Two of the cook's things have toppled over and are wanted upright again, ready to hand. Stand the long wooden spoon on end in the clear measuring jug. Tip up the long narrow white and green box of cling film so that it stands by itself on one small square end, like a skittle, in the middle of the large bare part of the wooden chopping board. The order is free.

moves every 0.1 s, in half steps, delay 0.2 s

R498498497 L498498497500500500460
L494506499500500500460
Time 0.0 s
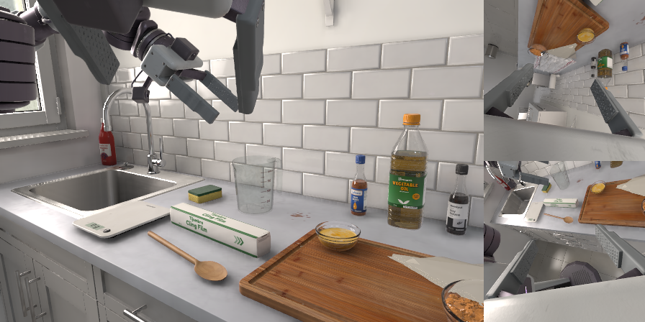C512 R490501319502558581596522482104e509478207 L497512398573566480532492594104e386481422

L491516502500502500460
L482536509504506505460
L469560516506512511460
R497500500 L458578521508518514467
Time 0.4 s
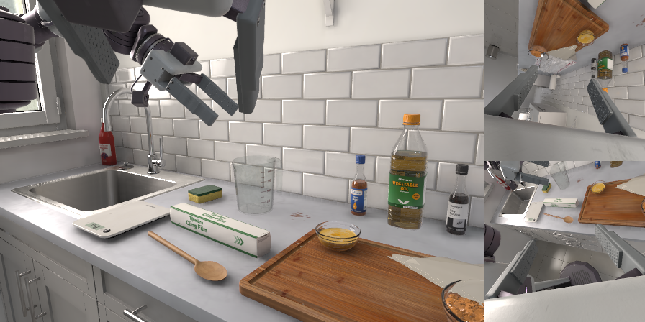C512 R490500318502559581596522482104e509478207 L496514399572566480534492594083e385482421

L449588526509524518500
L444588529509526518500
L441588532509526518500
L440584533509526518500e505494504
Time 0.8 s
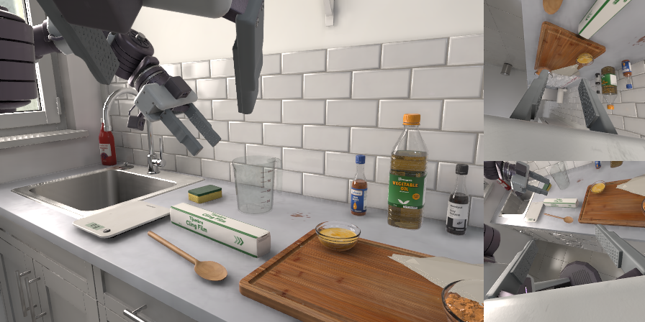C512 R490501319502559581596522482104e509478208 L487532404561575474548492587048e382484420

L438584534507528520500e516494511
L440584533506528518500e522490513
L441586532506530518500e532490519
L449586526506524515500e532500519
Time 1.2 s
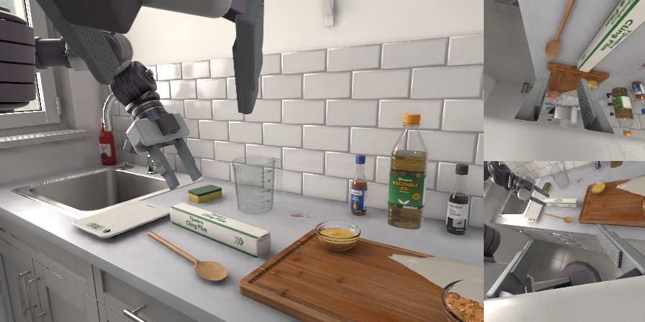C512 R490501319502559581596522482104e509478207 L475550412544584467565495576046e383483420

L458588521503516510500e528512517
L472580513502508506500e518518514
L485564504e510520510
L493546498
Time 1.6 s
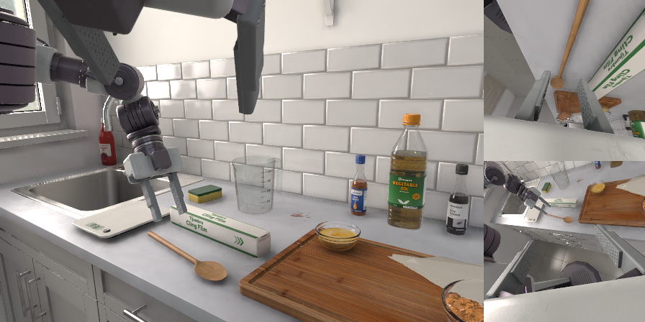C512 R490501319502559581596522482104e509478207 L465569417531588463576500565046e388483423

L499528496
L502512496
L500504497
hold
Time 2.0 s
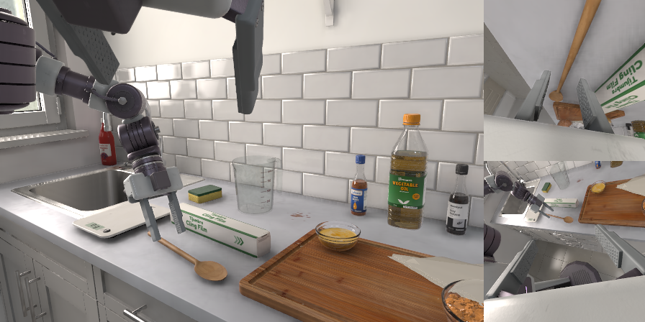C512 R490501319502559581596522482104e509478207 L464579417530588464577500564046e390487425

hold
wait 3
L498496497
hold
hold
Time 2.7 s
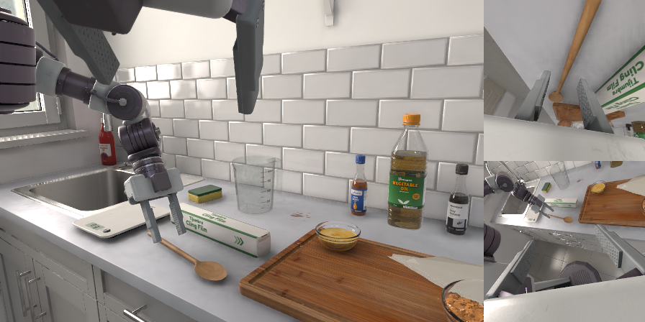C512 R490501319502559581596522482104e509478207 L465579417530588464576500564046e391487425

L496498498500500500497
L499500498
L499504498502500499496
L499506498
L499508498
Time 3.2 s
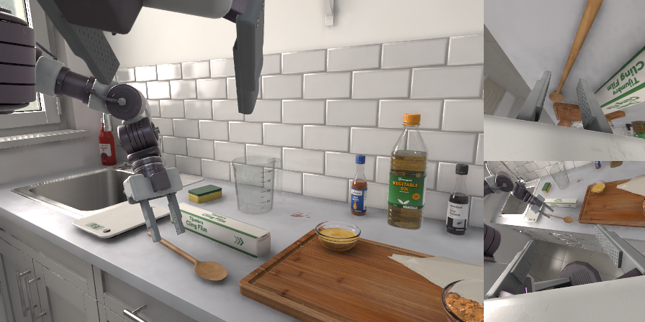C512 R490501319502559581596522482104e509478207 L464579417530588464576500565043e390487425

L499508498
L499508498500500500495
L499508498
L499506498
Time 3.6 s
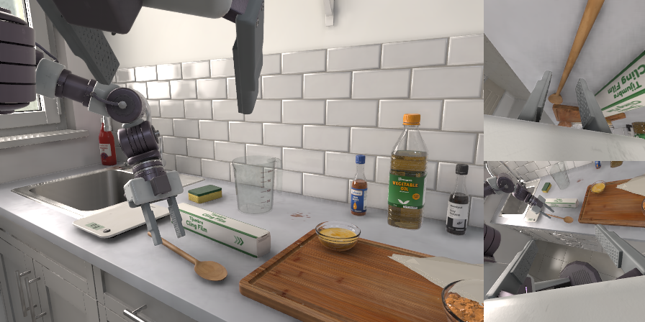C512 R490501319502559581596522482104e509478207 L465581417531588464576500564042e391487425

L497506500
L497508500500498500496
L499508498
L499506498
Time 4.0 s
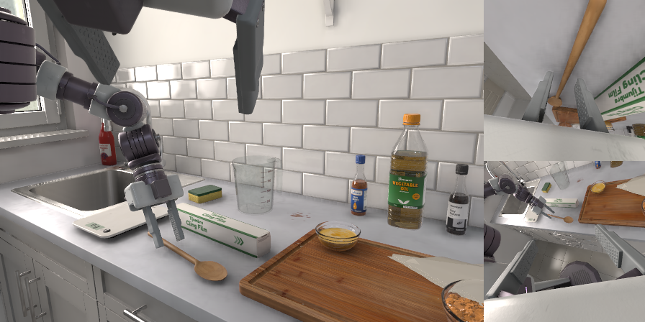C512 R490501319502559581596522482104e509478207 L465583417531588464576500564037e391488426

L499506498
L499508498
L499508498
L499498498
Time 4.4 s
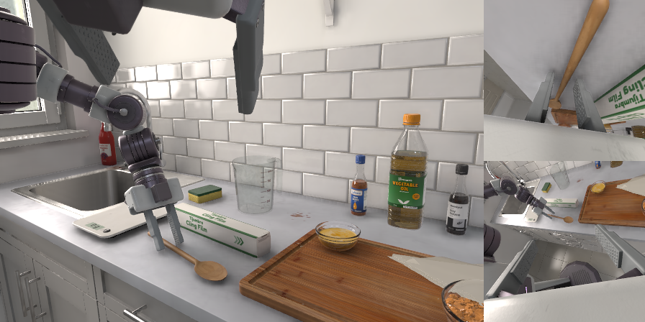C512 R490501319502559581596522482104e509478207 L465585417531588464576500565033e392489426

hold
L499498498
hold
hold
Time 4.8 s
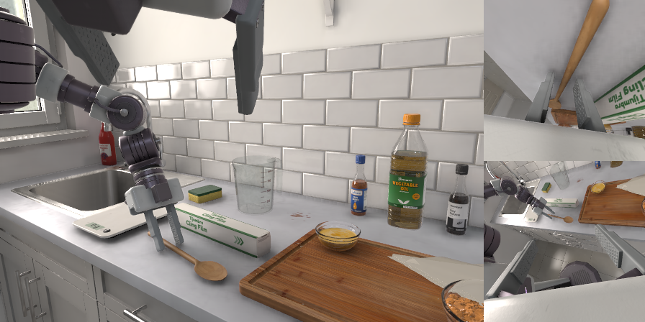C512 R490501319502559581596522482104e509478208 L465585417531588464576500565033e392489426

hold
L499496498500500500496
L499496498499500498467
hold
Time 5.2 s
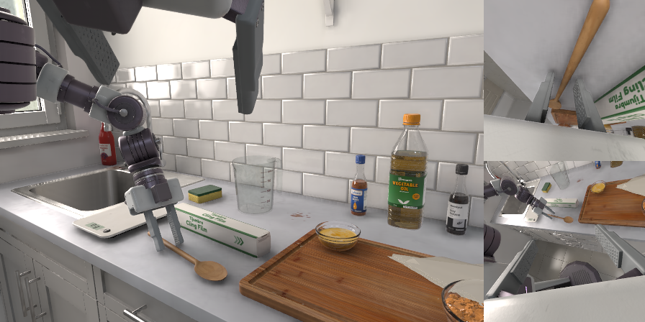C512 R490501319502559581596522482104e509478207 L465585417531588464576500565033e392489426

hold
hold
hold
hold
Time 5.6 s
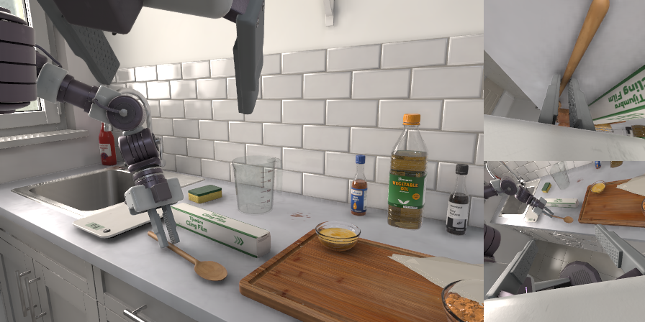C512 R490501319502559581596522482104e509478207 L465584417531588464576500565011e392489426

hold
hold
hold
hold
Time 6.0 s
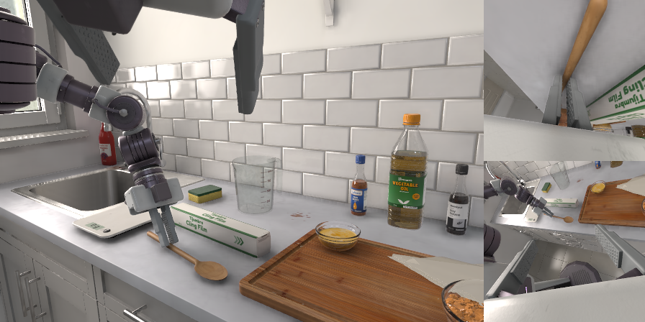C512 R490501319502559581596522482104e509478207 L465584417531588464576500565010e392489426

hold
hold
L499484498
L500468500
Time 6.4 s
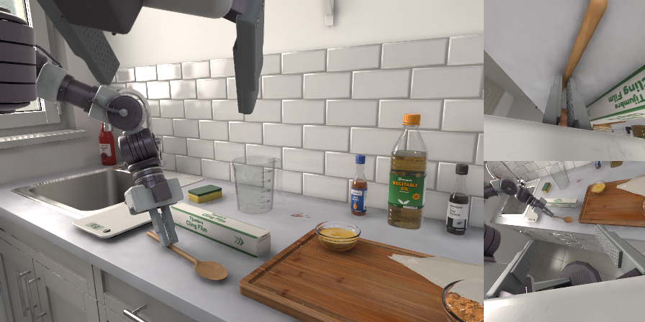C512 R490501319502559581596522482104e509478207 L465584417531588464576500565009e392489426

L505442506504502499500
L510420517508502501500e495468496
L519408528517506500500e500466497
L526406538527508500500e510462500
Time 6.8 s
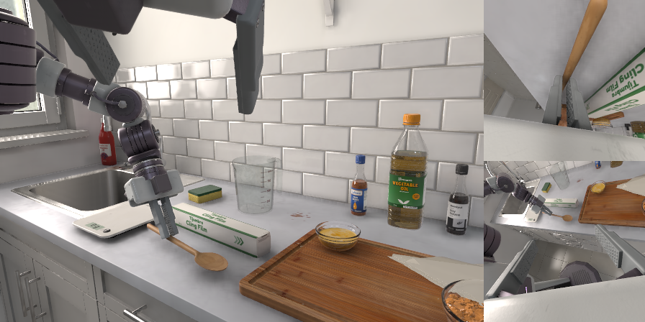C512 R490501319502559581596522482104e509478207 L465578418531588465576499565009e391485425

L531406544533510500500e521460504
L534408549536512501500
L538410554537512502500e539446508
L539410558537512502500e548422501
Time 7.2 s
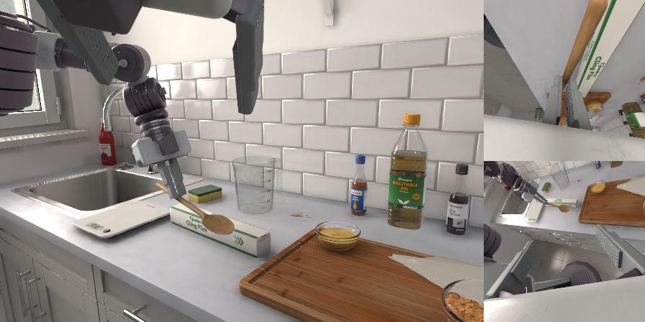C512 R490501319502559581596522482104e509478207 L470558426530593480579488560009e392477425

L541412562538512504500e554412495
L543414560536512505500e559410488
L544418562535512506500e562412483
L544420565536512508500e567418480
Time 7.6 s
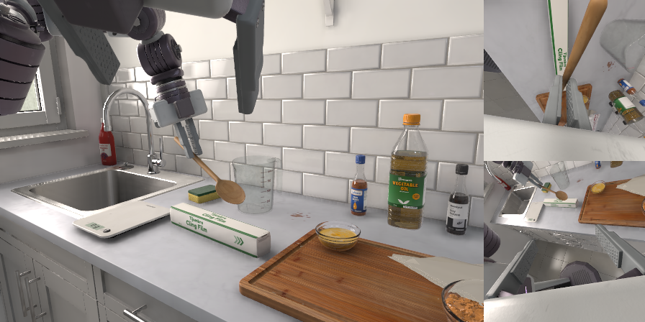C512 R490501319502559581596522482104e509478207 L479540438526596503585476547009e401462425

L544426565536512508500e566434481
L544428565536512508500
L541434564536512511500
L538440561535510514500
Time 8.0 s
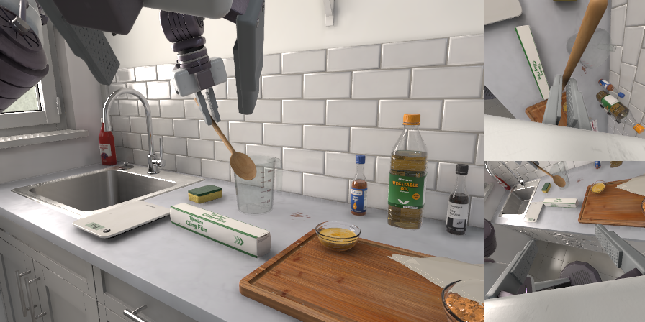C512 R490501319502559581596522482104e509478207 L488523452521594525590471532009e415445421

L538446557535510514500
L536450555535510514500
L531456552534510515500
L529462548534510515500
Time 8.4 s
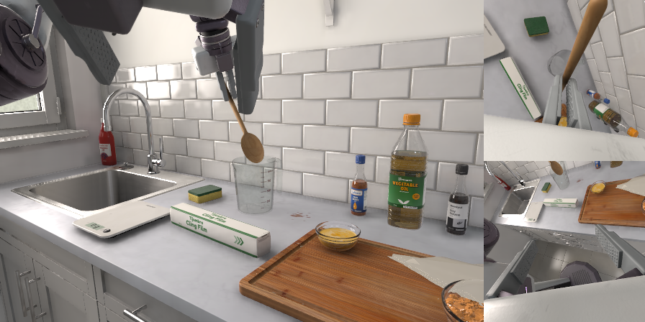C512 R490501319502559581596522482104e509478208 L498511466515587547595474517009e429436416

L526468545533508518500
L524474542534506519500e566498488
L519480536532506519500e560506490
L514486529529506518500e556504488
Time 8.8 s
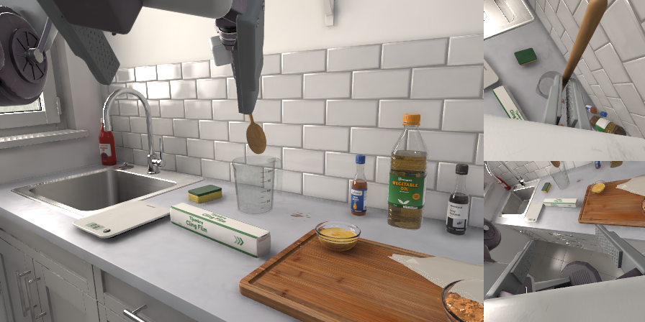C512 R490501319502559581596522482104e509478208 L505503476509575566598483506009e443432412

L510490523525504516500
L506494515521504512500
L504502509513502508500
L502508506506500505500
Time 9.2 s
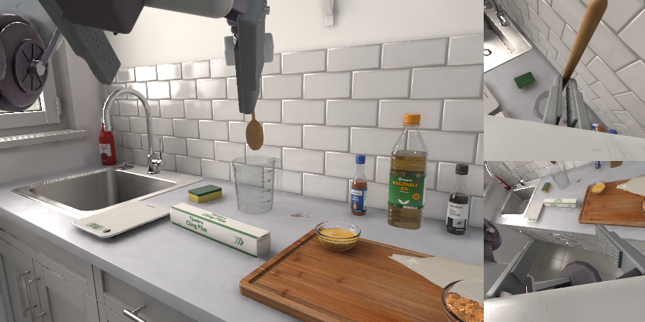C512 R490501319502559581596522482104e509478208 L509500483503560580600496499009e454432409

hold
hold
hold
hold
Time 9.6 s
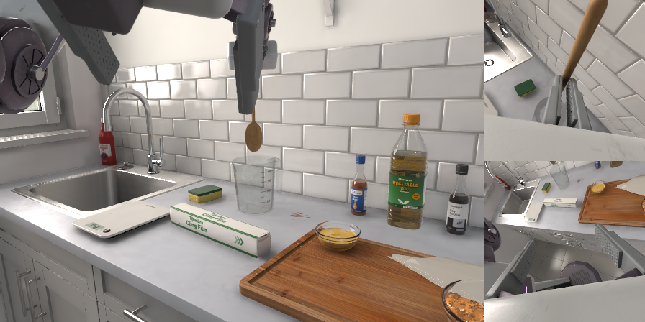C512 R490501319502559581596522482104e509478208 L510502485501555583600501499009e459433409

hold
L497508500
L497522500
L495544504502500499500
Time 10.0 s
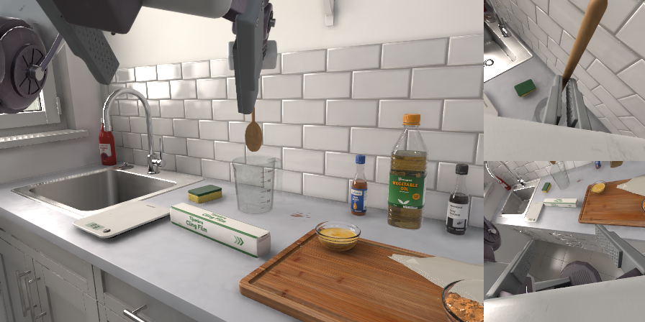C512 R490501319502559581596522482104e509478208 L510502485501555583600500499009e459433409

L496564508
L497578512
L498588514
L498586514
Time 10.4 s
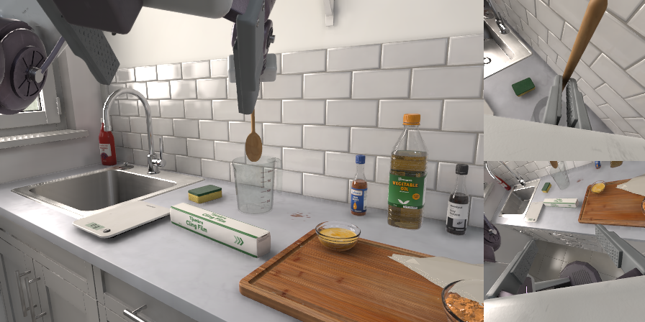C512 R490501319502559581596522482104e509478208 L510511487501555584600500499009e461438412

L497580512
L496566508
L495550504
L497530500e507528512
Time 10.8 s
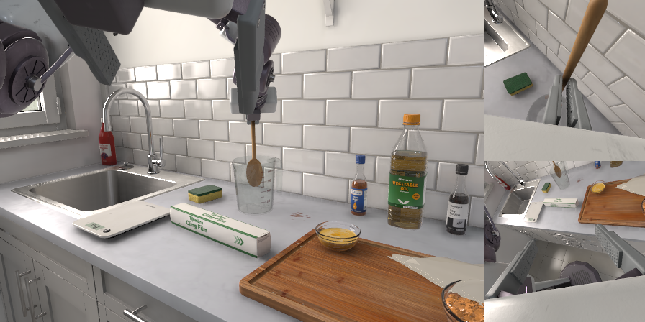C512 R490501319502559581596522482104e509478208 L510529490501555584600500499009e467448417

L499518498e504522509
L497506500e504510502
hold
L498496497
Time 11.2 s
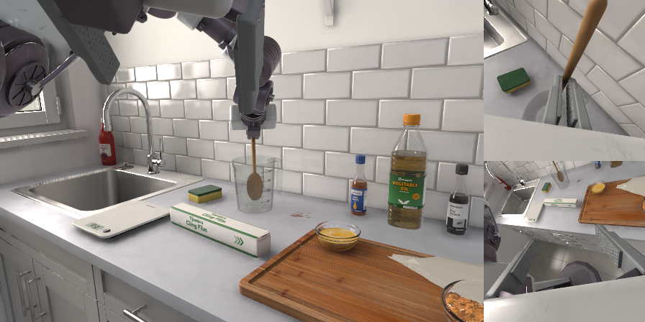C512 R490501319502559581596522482104e509478207 L510538491501555584600500499009e468454419

hold
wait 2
L498498497
L498502497
L498504497
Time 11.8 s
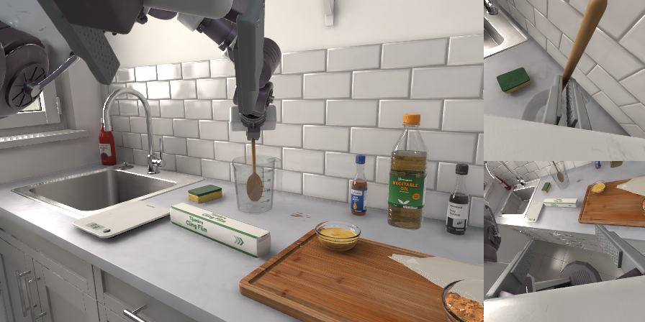C512 R490501319502559581596522482104e509478207 L510538491501555584600500499009e468454419

L498506497499502498500
L498504497
L496504498500500500500
L497504500
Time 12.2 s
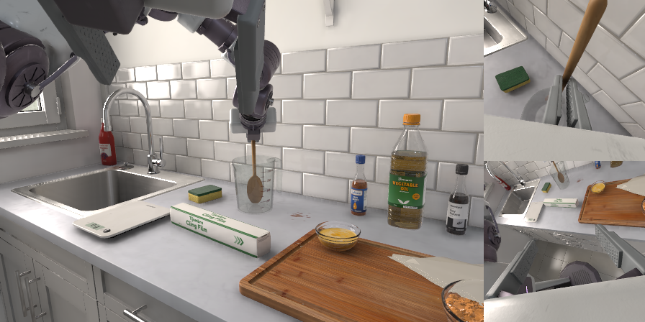C512 R490501319502559581596522482104e509478207 L510540491502555583600499498009e468455419

L499498498500500500500
hold
hold
L496496498
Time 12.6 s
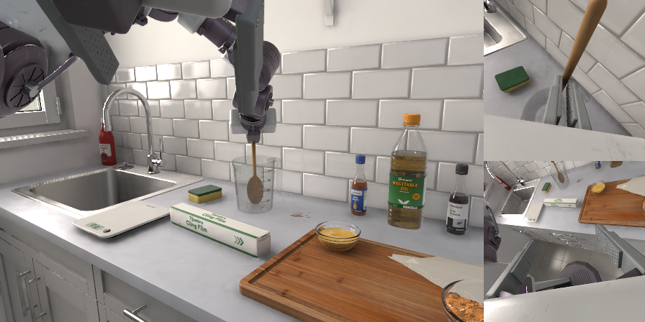C512 R490501318502558581596522482104e509478207 L510540491502555584600500498009e469455419

hold
hold
L496498498500500500531
hold
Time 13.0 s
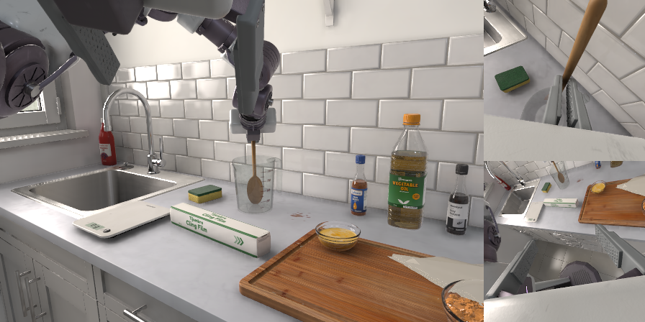C512 R490501319502559581596522482104e509478208 L510540491502555583600499498009e468455419

hold
hold
L499496498
hold
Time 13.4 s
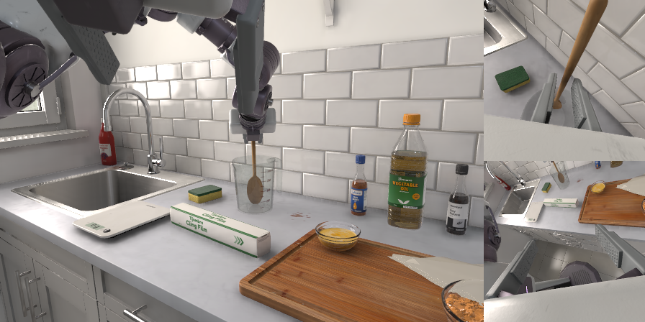C512 R490501319502559581596522482104e509478207 L510540491502555583600500498030e468455420

hold
hold
L495490486
L494482472500498500500
L491476444496494498500
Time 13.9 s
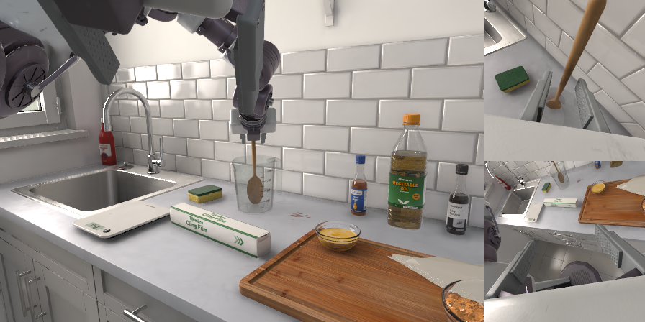C512 R490501319502559581596522482104e509478207 L510540491502555583600500498040e468455419

L485478424492490496500
L478486414485482494500
L472500416481474492540e513476478
L466514418478470491500e516482481
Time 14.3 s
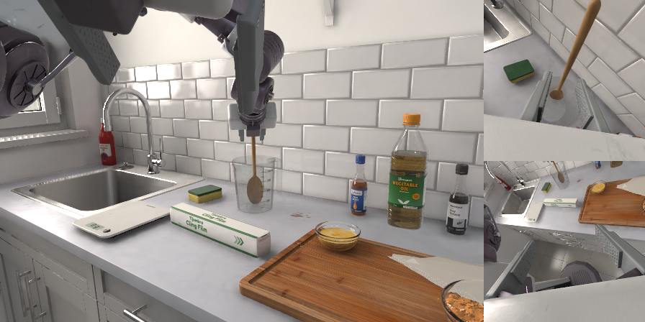C512 R490501319502559581596522482104e509478207 L508536481500558582600498502040e468450417

L464522419478468491500e519484478
L462530419478466491500e520486477
L459536418480466493500e519496486
L458542421480466493500e513508498
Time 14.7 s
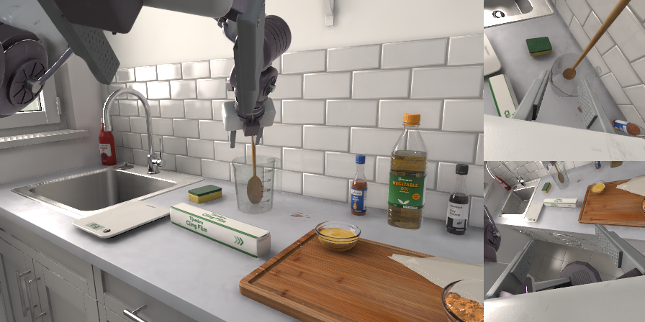C512 R490501319502559581596522482104e509478208 L502538464489569571597493522054e470445413

L459548428481466494500
L459554436481464494500
L463556440482464496500e520518500
L464558449483466498500e523520500
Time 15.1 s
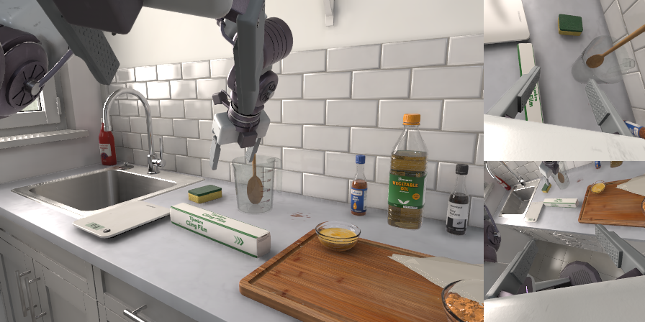C512 R490501318502559581596522482104e509478208 L494547448477579557589493545080e472445411

L469556458486468498500
L474558472489474498500
L476554485492482499500
L482542493
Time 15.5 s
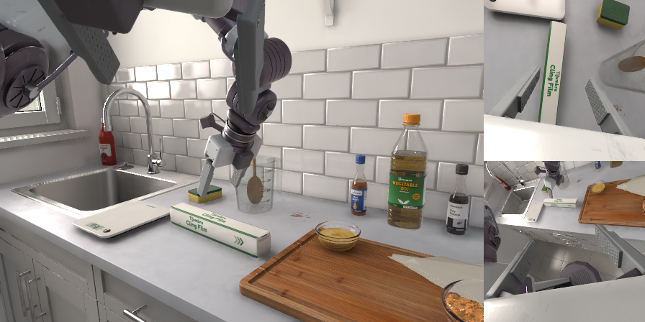C512 R490501319502559581596522482104e509478208 L487560437466585540574498567080e475450413

L490524497
L497508500500500500500
L499500498
hold
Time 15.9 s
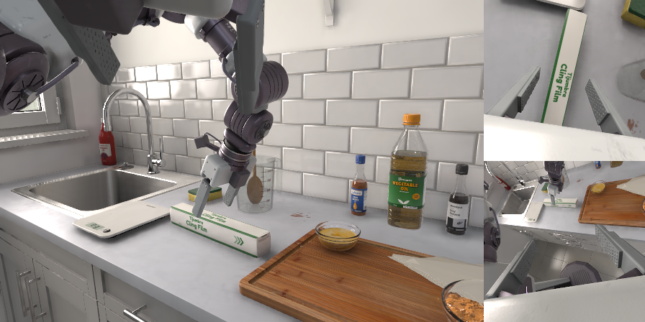C512 R490501319502559581596522482104e509478208 L484569436464587534569500573080e476457416

hold
L497510500500500500497
L497526500500500500490
L497540500
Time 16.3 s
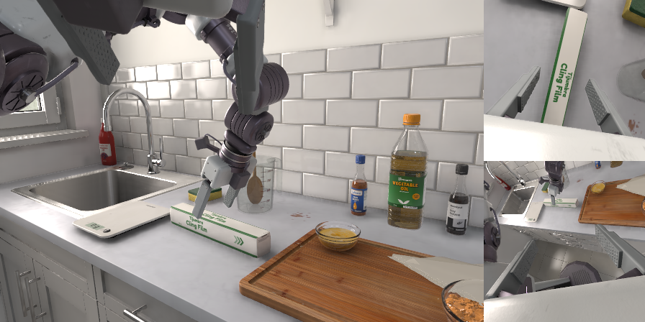C512 R490501319502559581596522482104e509478208 L484569436463587534569501573080e476457416

L498548497502502499488
L498540497
L496524498
L499510498
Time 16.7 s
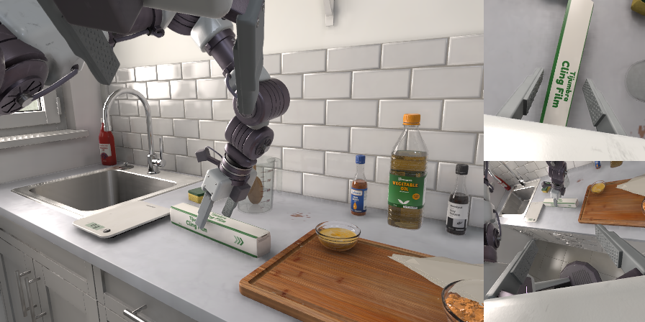C512 R490501319502559581596522482104e509478208 L484577436463586534569500572066e480463416

hold
hold
L499496498499500498480
hold
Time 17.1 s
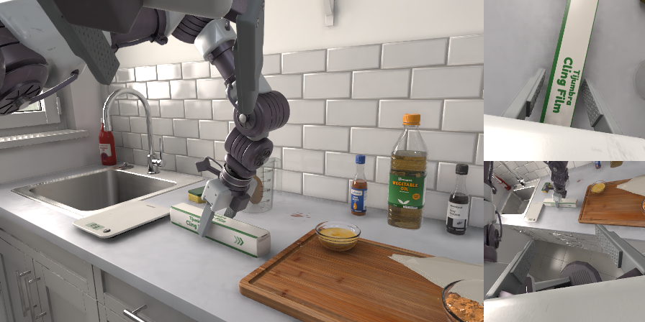C512 R490501319502559581596522482104e509478208 L484581436464586535569500572062e481465416

hold
hold
hold
hold
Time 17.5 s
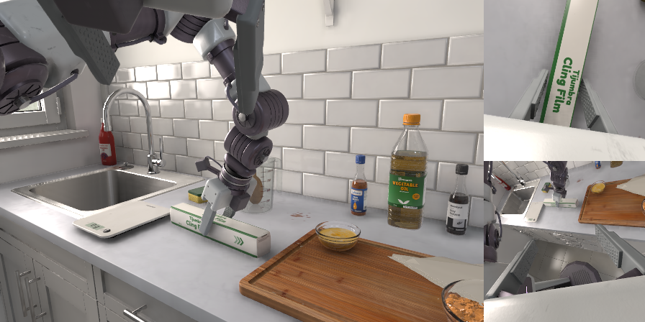C512 R490501319502559581596522482104e509478208 L484581436464587534569500572049e481465417

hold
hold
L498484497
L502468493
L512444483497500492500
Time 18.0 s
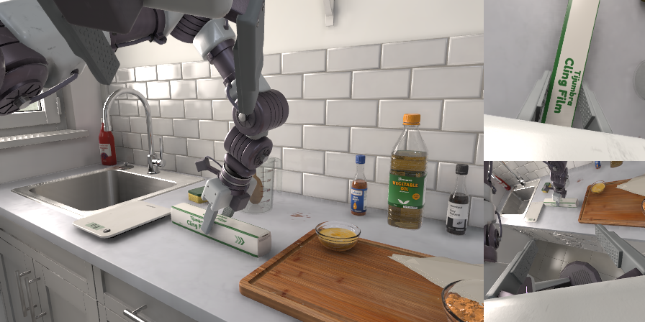C512 R490501319502559581596522482104e509478208 L484581436464587534569500572044e481465417

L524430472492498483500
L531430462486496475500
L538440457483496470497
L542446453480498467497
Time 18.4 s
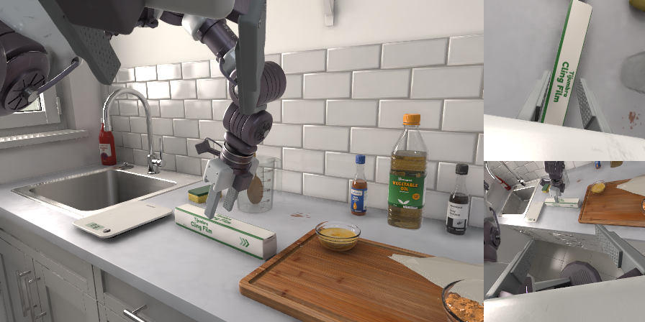C512 R490501319502558581596522482104e509478208 L488569432471591530569497573044e474457418

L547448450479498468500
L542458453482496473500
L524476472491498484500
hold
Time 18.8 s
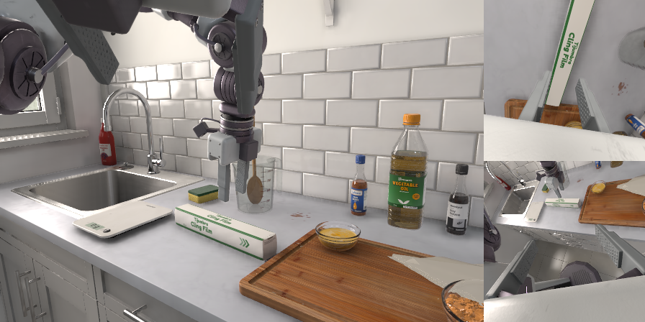C512 R490501319502559581596522482104e509478208 L497558422493598516566492575041e457451422

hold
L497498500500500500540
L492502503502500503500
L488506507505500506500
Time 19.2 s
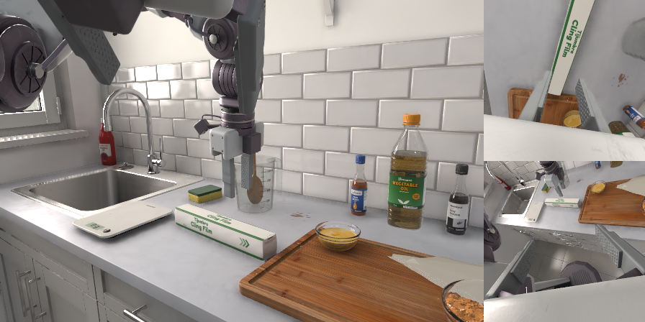C512 R490501319502559581596522482104e509478208 L499556420497599514565491575041e453450423

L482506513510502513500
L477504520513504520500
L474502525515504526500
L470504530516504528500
